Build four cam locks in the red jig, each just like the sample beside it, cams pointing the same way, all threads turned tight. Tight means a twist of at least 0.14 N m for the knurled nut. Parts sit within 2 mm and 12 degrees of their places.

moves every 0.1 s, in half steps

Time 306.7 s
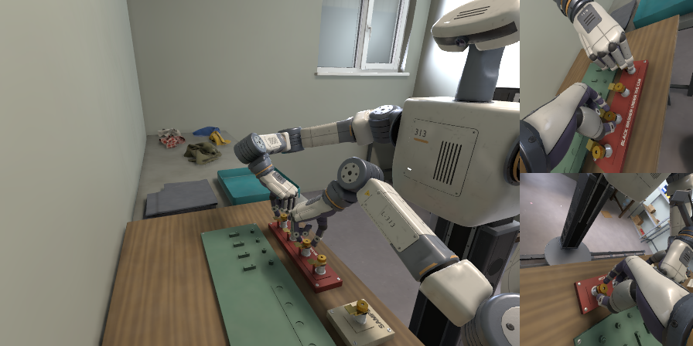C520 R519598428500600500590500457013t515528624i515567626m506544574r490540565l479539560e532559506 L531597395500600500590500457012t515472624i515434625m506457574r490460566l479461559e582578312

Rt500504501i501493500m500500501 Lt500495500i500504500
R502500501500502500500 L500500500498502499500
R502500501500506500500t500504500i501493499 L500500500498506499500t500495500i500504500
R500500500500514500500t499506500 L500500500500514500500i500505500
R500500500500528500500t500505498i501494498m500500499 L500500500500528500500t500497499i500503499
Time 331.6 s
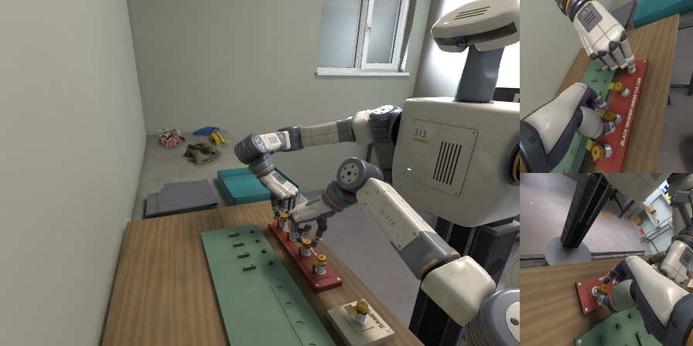C520 R519598428500600500590500457013t515527625i515567626m506544573r490540566l479539559e531558506 L531598394500600500590500457011t516472624i515434626m506457574r490459565l478460558e581575310

R500500500500502500500 L500500500500502500500
R500500500500508500500i501494500 L502500501500508500500i500506500l501501501
R500500500500516500500t500501499i500497499 L501500498500516500500t500498499i500504499
R500500500500532500500t501506498i501493498m500500499r500500499l500500499 L501500498500532500500t501493498i501508497m500500498r500500499l500500499
R500500500500560500500t501509497i501490497m500500497r500500497l501500497 L500502500498560499500t501491497i502509496m500500497r500500497l501500497
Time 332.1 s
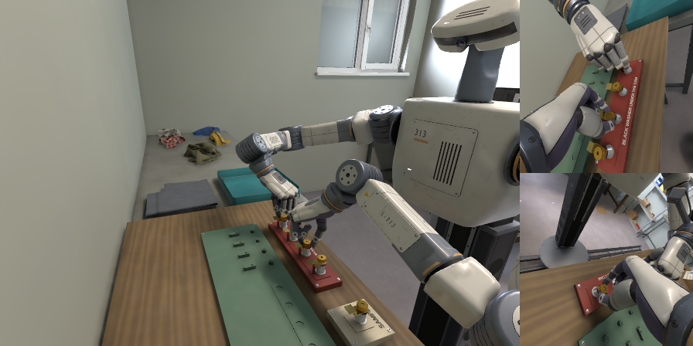C520 R519598428500600500585500447007t515531624i516562626m506544574r490540565l478539559e533558509 L531598394500600500585500447006t515469624i515439626m506456574r490459565l479461559e582574308

R500500500500584500500 L500500500498584499500m500500497
R499500502500596500500t501509498m500500497r500500497l501501497 L500500500500596500500t500491498i501509498m500500497r500500497l501499497
R498500501499600502500m500500497r500500497l501500498 L500498500502600499500t499493498i501508498m500500497r500500497
R498500499499602502500m500500497l500500498 L499498502502602499500t498497499i501506499m500500497l500500498
R500500500498596501500t503508498m500500497r500500497l500500498 L499500502500598500500t497497499m500500497r500499497l500500498
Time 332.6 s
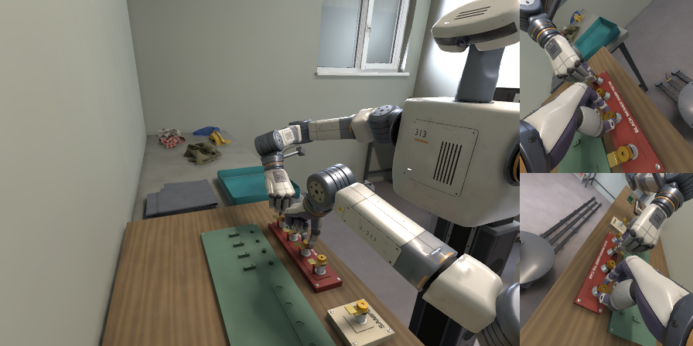C520 R519598428500600501521501402005t514532624i516561626m507544569r490540561l479539555e545554524 L531598394500600499521499402005t517468624i515438626m507456569r490460561l479460555e580568307

R499500502498588499500 L499500502500588500500r500499498l500499499
R500500500498568499500t503506498i500495498m500500497r500501497l500501498 L500500500500570500500m500500499r500499499
R500498500498540499500t503505499i500495499m500500497r499501499 L500500500500540500500
Rt503504499i500496499m500500499r499502500l500501500 L500500500500514500500
R500500500m500500501l500500501 L498500499t495494499i501507498
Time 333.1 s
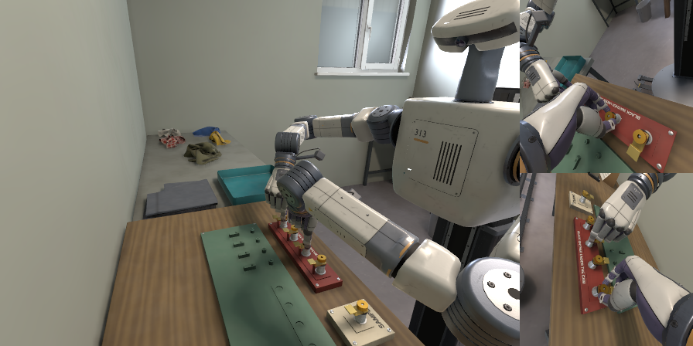C520 R519598428500600499473499404006t514532624i515562626m507544565r490541558l479541553e550551530 L531598395500600500473500404006t518469624i516439626m507456567r490459559l479459554e574566314

Rt503504499r500500502 Lt495493498i501508498
Rm500500502l501500501 Li502509497m500500499r500500499l500500499
Lt496492498i502510497m500499498r500499498
Rt502503499i500498499 Lm500500497l500499498
R498500499502498501500t500501500i500499500m500500499r500500499l499500500 Lm500500497r500499498
R498500499502482501500t500498500i500502500 Lt496492497m500500498
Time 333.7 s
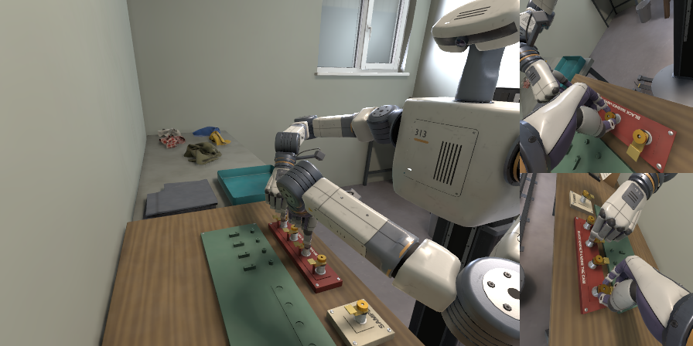C520 R519598428500600500475500403007t514531624i515562626m507544567r490541560l478541554e550551529 L531597395500600500473500404006t517468625i516439626m507456564r490458557l478458552e574566314

R500502500500450500500t500496500i500504500
R499502502500422500500e474508474
R498500499500406500500t500498500m500500501r500500501l501500500
R498498499500400500500m500500502r500500502l501500502
R501500498500400500500t501500500r500498503
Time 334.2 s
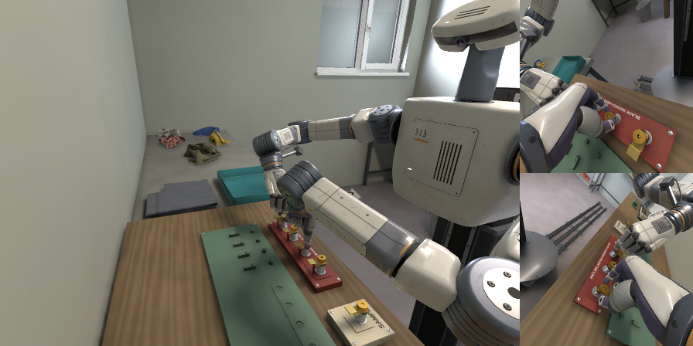C520 R519598428500600500544500410012t514528624i515566626m507544568r490541561l478541555e543554522 L531598395500600500473500404006t517468624i516439626m507456563r490457557l478458552e574566314

R498500499500400500500m500500502r500498503e444518431
R498500499500400500500m500500502r500499503l500500502
R498500499500412500500
R498500499500446500500m499500502r500500502l500500502
Rm499500502r500500502
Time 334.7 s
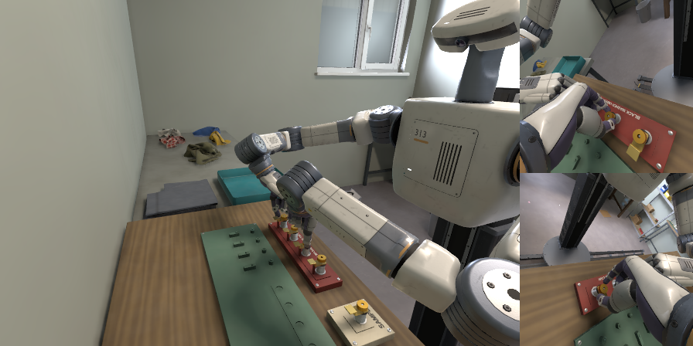C520 R519598428500600499590500457012t515528624i515566626m506544570r490539564l478540558e532558507 L531598395500600500473500404006t517468624i516439626m507456563r490457557l478458552e574567314

Rm500500502r500501501
Rm500500502r500501501l501499501
R500502500m500500502 Lt495492498m500499499r499499499l500500499
Rm500500502
Rl500499501
R499502502
hold
R500502500
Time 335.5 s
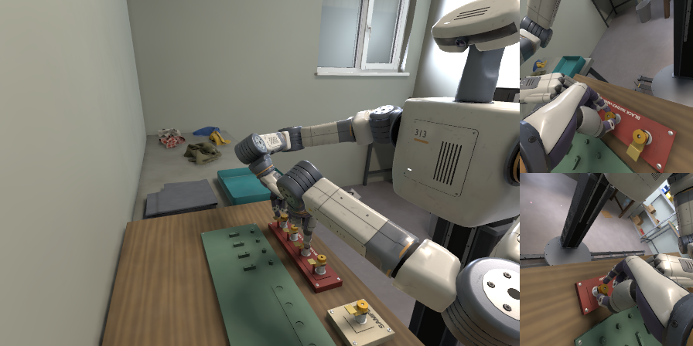C520 R519598428500600499590500457012t515528624i515566626m506543574r490540566l479539560e532558507 L531598395500600500473500404006t517468624i516439626m507455562r489457556l478458551e574567314

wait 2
R498500499502502501500t500501500i500497500
R498500499502506501500t500504500i500494500
R498500499500512500500
R498500499500524500500t500504501
R498500499500552500500t500499500
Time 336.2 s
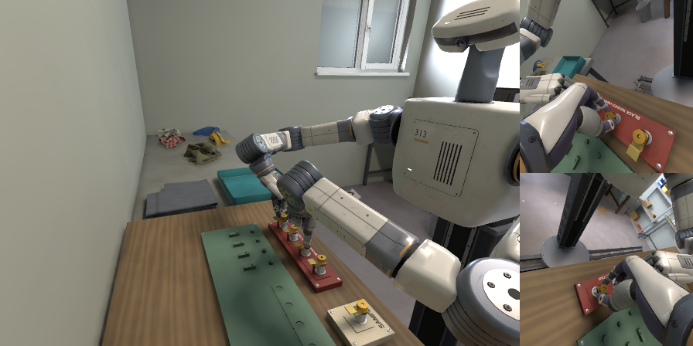C520 R519598428500600500586500449007t515531625i515563626m506543574r490540566l479539560e532558508 L531598395500600500473500404006t517468624i516439626m507455562r489457556l478458551e574567314

R498502501500578500500t500504499i501493498m500500499r500500499l500500499
R499502502498594499500t501508497i502490497m500500497r500500497l501500497e551478572
R499500502498598499500
R499500502498602499500t501508498i501491498m500500497r500500497l501501497
R500500500499600502500i501491497m500500497r500500497l501501497
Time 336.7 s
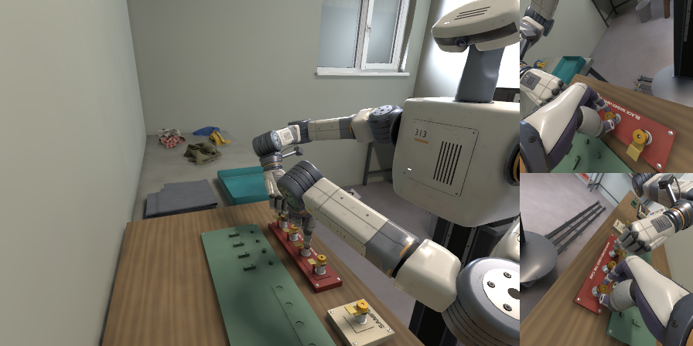C520 R519598428500600501526500403006t513531624i516560626m506544571r490540563l479539557e544553524 L531598395500600500473500404006t517468624i516439626m507455562r489457556l478458551e574567314

R500500500499590502500t504508498m500500497
R498500499498578501500t506508498m500500497r500500497l500500498
R498500501498548499500
R499500502498520499500i500492498m500500497r500501497l500500498
R500500500500504500500
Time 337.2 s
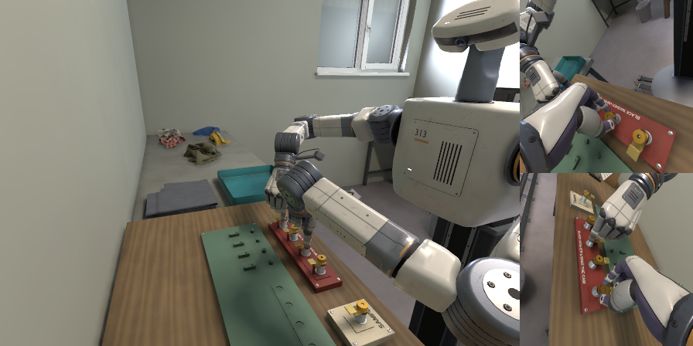C520 R519598428500600500473500404006t512531624i516560625m507544567r490540559l479540553e550550529 L531598395500600500473500404006t516468624i516439626m507455562r489457556l478458551e574567314

Rt506508498m500500497l500501498
hold
Rt504504499i501496499m500500499 Lt498496499i501505499
R499502502500498500500t500501500i501500500m500500501l500499501 L496502501500496500500t500501500i500501500
R499502502500478500500t500498500i500502500 L496502501499476502500t500502500i500498500
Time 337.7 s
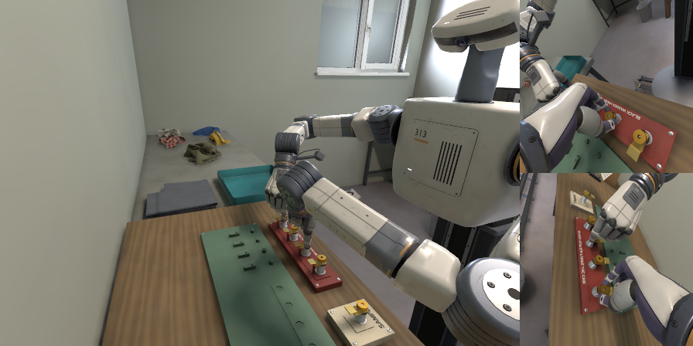C520 R519598428500600500475500403007t512530624i516561626m507544564r490541557l478540552e550550529 L531598395500600500475500403008t518469625i516438626m507455562r489457556l478458551e574567314

R499502502502444501500t500496500i499504500 L496502499499442502500t499504500i499496500
R498502499502418501500t500495500i499504500 L499502498500416500500t499504500i500496500
R499500498500408500500t500498500 L501502496500408500500t500503500
R499500498499404498500t501500500i500503500m500500502r500500502l501500501e454522450 L501500498500406500500t500501500i500498500m500501504r500501502l500501501
R500498500500404500500t502501500r500498503l501500503 L502500501501406502500t499500500m500501506r500502506l501502505e523516486
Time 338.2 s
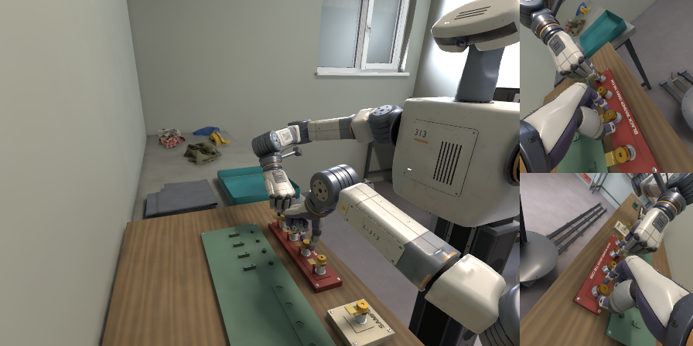C520 R519598428500600500545500411013t513527624i515566626m507544566r491541559l479540553e543554522 L530598394500600499545499411014t517473624i516433626m507455565r490457557l478459551e581568305

R499500502500424500500t502500500m500498504r500499506l500499503 L501500502502426501500i499500499r500501504l501501504
R500500500500460500500m500498504l500499503 L500500500502460501500m500500504r500502506l501502504
Rt501500500m500498504l500499502 Lt499500500r500501505l501502503
Rm500500502r500500502 L500500500m500500502r501502503
Rm500500502l501500502 Lm499500502r500500502l500500502
Rr500500502
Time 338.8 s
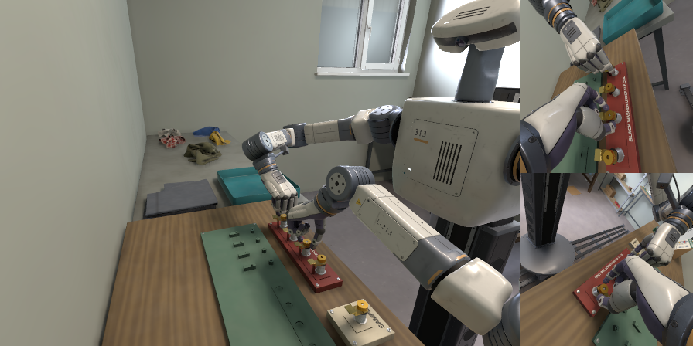C520 R519598428500600500566500425013t514527624i515567626m507542571r491540565l479538558e537556515 L531598394500600500566500425014t515473625i515433625m506456571r490460565l479462558e583571305

Rm500501502 Lm500500502
Rl500501501 Lm500500502r500500501l500499501
R498498499 Lm500500502
Rm499501501 Lm500500502
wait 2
Rt501504500i500493499m500501501 Lt500494500i500504500m500500501
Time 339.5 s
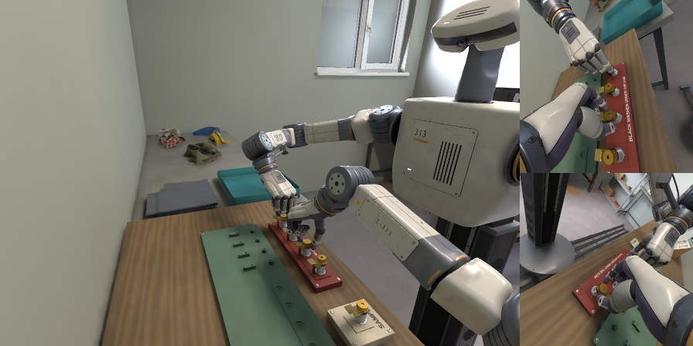C520 R519598428500600500566500425013t514527624i516567626m506543574r491540566l479539559e537556515 L531598394500600500566500425013t515473625i515433625m506456574r490460566l478461559e583571305

R500500500500502500500 L502500501500502500500
R500500500500506500500i500494500 L502500501500508500500i500504500
R500500500500512500500t500503500 L500500500500512500500t500495500i500504500
R500500500500520500500t500501500i500497499 L500500500500518500500t500496499i500504499
R500502500500526500500t501508497i502490496m500500498r499501498l500500499 L500500500500526500500t501491497i502508497m500500497r500500497l501500498
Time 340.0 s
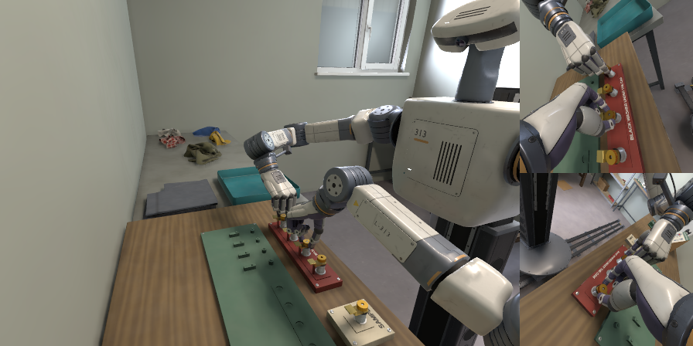C520 R519598428500600500558500419007t515530624i516561626m506544574r491540566l479539559e538556517 L531598394500600500559500419006t515468625i515437625m506456574r490460566l478461559e583570305

R500502500500530500500t502516495i503483494m500500497r500500497l500500497 L499500502500530500500i502508497
R500500500500530500500t502519494i503482493m500500497r500500497 L499500502500530500500t500490497i501510497m500500497r500500497l501499497
R499500502500530500500m500500497r500500497l501500497 L499500502500530500500m500500497r500500497
R501500502500530500500t504519494m500500497r500500497 L502498501500530500500m500500497r500500497l501500498
R501500502500530500500t504512497i501488496m500500497r500500497l501501498 L502498501500530500500t500492498m500500497r500500497l500500498
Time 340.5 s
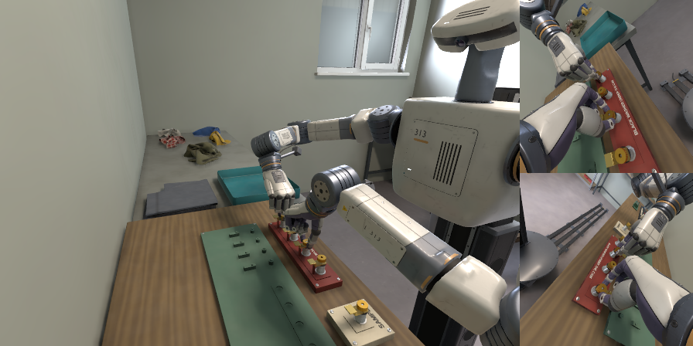C520 R519598428500600500535500406004t513533623i516559625m506544570r490540561l479539555e542554522 L531598394499600500535500406005t516466624i515437625m507456569r490460561l479460555e581569305

R502500501500530500500t505513496i502487495m500500497r500500497l500500498 L500500500500530500500m500500497r500500497l500500498
R502500501500528500500t506515495i503485494m500500497l500500498 L500500500500528500500m500500497l500500498
R502500501500526500500t506518494i503483494m500500497r500501497l500500498 L500500500500526500500t499492498m500500497r500499497l500499498
R504500501500522500500m500500497l500501498 L502500501500522500500
R504500501500520500500t507518494m500500497 L502498501500520500500t498492498m500500497l500499498
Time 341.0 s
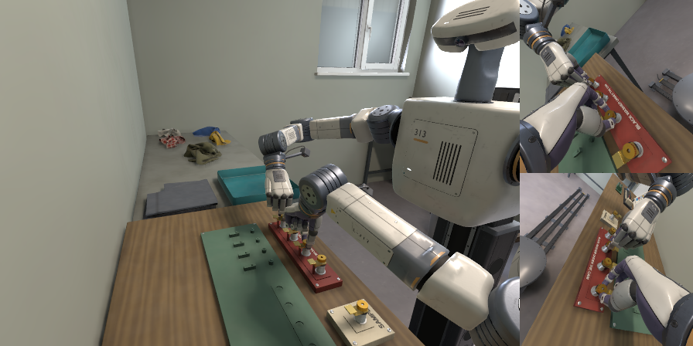C520 R519598428500600500513500401004t511533623i516559625m506544565r491541557l479540552e546553525 L531598394499600500514500401005t517466624i515437625m507456565r490459557l478459552e579568307

R504500501500512500500t508518494r499501499l500501499 Lt498491497i502510497m500499498r500499499
L502500501500506500500t497489496i502512496m500499498
L502500501t497487496i502514496r500499499
R504500501500500500500t510518494m500501499r500502499l500501499 Lt498485495i503516495r500499499
Lt498483494i503518494
Lt498481493i503520493r499499499
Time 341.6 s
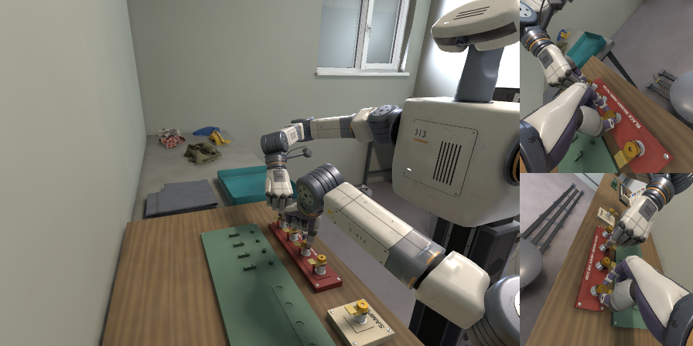C520 R519598428500600500509500400004t512533623i516559625m506545563r490543556l478542551e546552526 L531598394499600500510500400004t517466624i515438625m507455563r490458556l478459551e579568308

Rt508514496i501488496 Lt499486495i503515495
R504500499500498500500t502505499i500496499 L500500500500498500500t500495499i501505499r500500501
R504500499500492500500t500499500i500501500r500499500e495494496 L500500500500492500500t500501500i500499500r501501500
R504500501502464501500t500497500i500503500 L500500500500464500500t500503500i500497500
R502500501502436501500t501496500i500504500 L500500500500436500500t499504500i500496500
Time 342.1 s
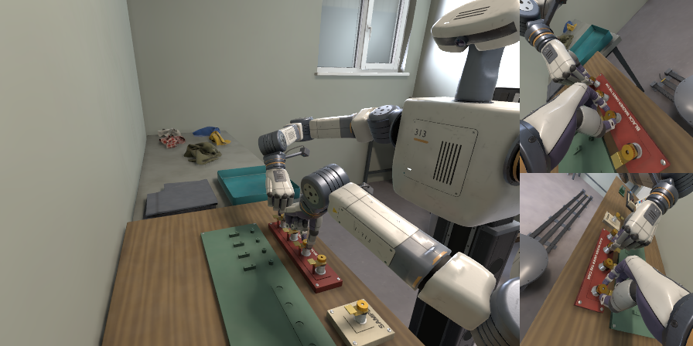C520 R519598428499600500525500403009t511530624i516562625m506545563r490542556l478542550e545552525 L531598395500600499525500403008t517469624i515436625m507455563r491458556l478459551e580568307

R501502498501420498500 L501500498500420500500
R498500499501416498500 L501500498500418500500t500503500i500499500m500500501r500500501l500500501
R498500499500416500500i500501500m500499501r500500501l500500501 L502500501500418500500t499503500m500501505r500501502l500501503
R500498500500422500500t502500500i500502500m500498504r500500503l500498504 L500500500500422500500m500501506r499501506
R500500500500448500500r500500503 L499498502502446501500t499501500m500500506r499501504l501502506
